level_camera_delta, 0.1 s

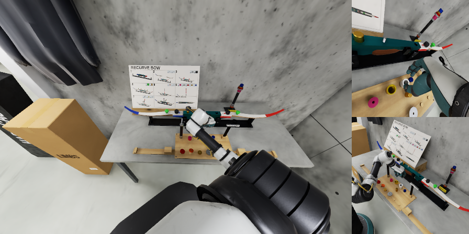R 192 635 496, 0 100 1, 74 -1 67, 29, tips 15 25 125, 24 69 126, 7 69 125, -10 41 66, -21 39 60. Base. Head -34 47. Camera 756, 0 73 68, 100 0 0

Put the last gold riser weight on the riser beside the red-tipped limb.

R523517458499507500500t500500500i500500500m500500500r500500499l500500500 B500500500
